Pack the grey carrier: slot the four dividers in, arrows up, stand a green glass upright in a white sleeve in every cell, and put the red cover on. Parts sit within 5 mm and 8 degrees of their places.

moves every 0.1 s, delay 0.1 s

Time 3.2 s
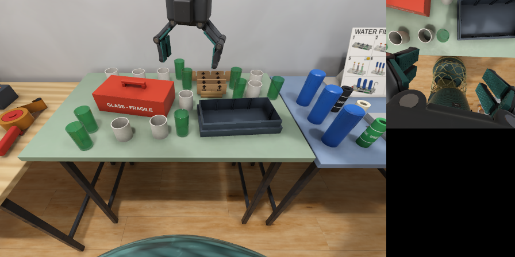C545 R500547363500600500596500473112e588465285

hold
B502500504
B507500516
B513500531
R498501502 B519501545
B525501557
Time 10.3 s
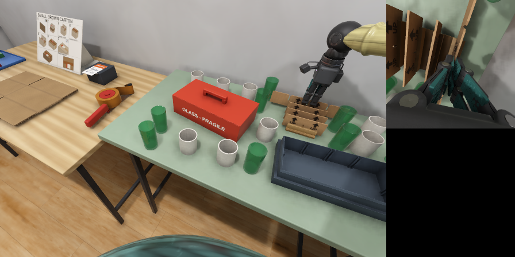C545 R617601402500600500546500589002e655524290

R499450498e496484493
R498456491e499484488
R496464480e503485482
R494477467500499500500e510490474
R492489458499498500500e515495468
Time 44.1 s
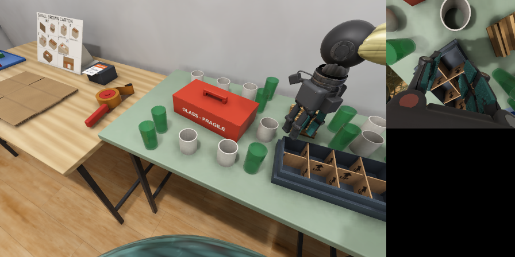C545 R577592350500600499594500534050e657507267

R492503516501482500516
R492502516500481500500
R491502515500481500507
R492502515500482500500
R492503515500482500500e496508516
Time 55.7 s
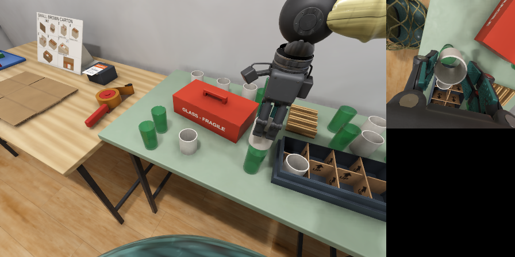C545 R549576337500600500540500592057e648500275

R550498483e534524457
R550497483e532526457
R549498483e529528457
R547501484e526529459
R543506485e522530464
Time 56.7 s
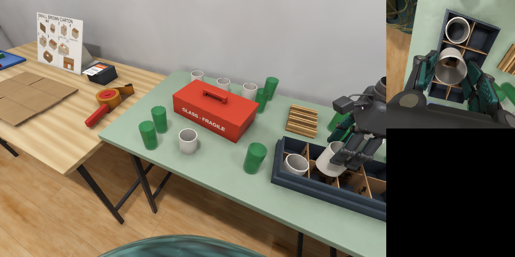C545 R590585323500600500540500592057e675528238

hold
hold
R500506499
R500514499
R499522499
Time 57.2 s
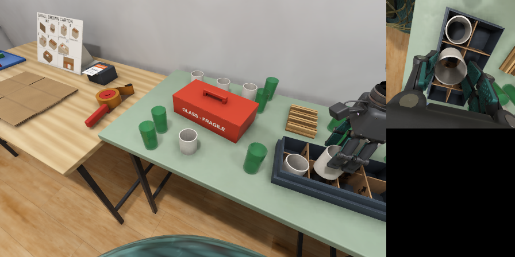C544 R590589322500600500540500592057e676529239

R499526499
R499525499e504512504
R499522499
R500514500
R500504500
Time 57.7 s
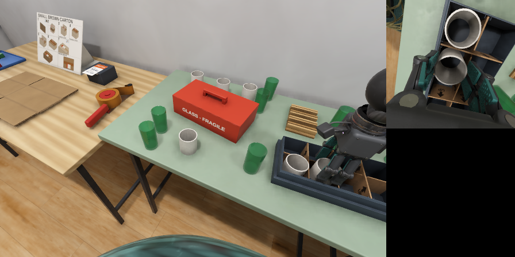C545 R589601322500600500540500592057e677533240

hold
hold
R499500500
R499504500
R499508500
R500508500
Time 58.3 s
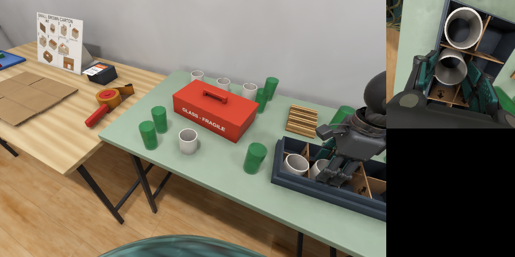C544 R589602322500600500540500592057e677534241

R500505500500500500504
R500502500
hold
hold
R500484501
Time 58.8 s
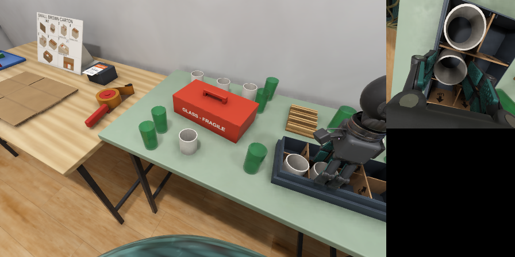C545 R590604322500600500540500592061e677534241

R501468502
R508463505
R518468510e501500491
R530480518
R538492523500500500505
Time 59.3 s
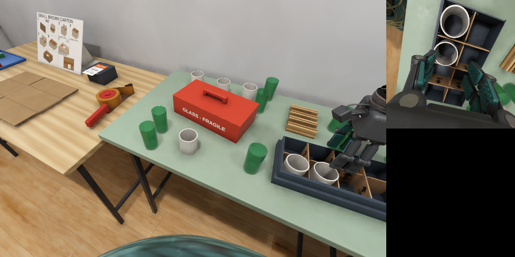C544 R595589325500600500540500592061e677531237

R543499526
R545503527500500499512
R546505528
R546504528500500499517
R546504527e502508504
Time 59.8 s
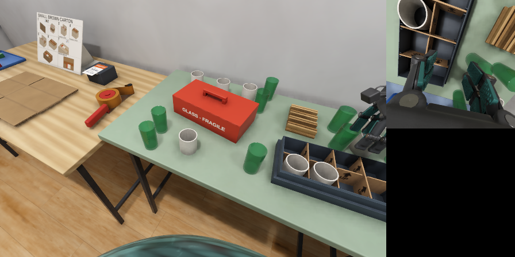C545 R622589341499600499540501592069e679537235

R545505526e502508505
R540508524e501505506
R534511521501500499500e501505505
R524510515
R515509509
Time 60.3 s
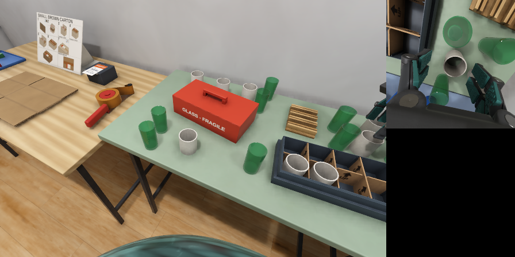C545 R642593352499600499540501592078e679540238

R507505505
hold
R499500500
hold
hold
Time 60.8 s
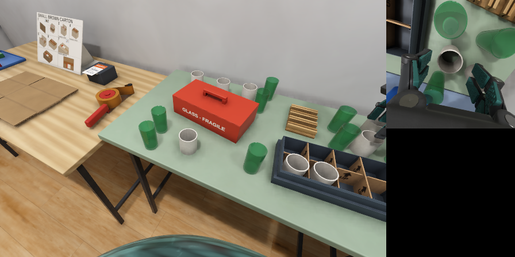C545 R644595353500600500540500592078e679540238

hold
R499510500
R499520499
R500525499
R500522500500500500479
R499512500
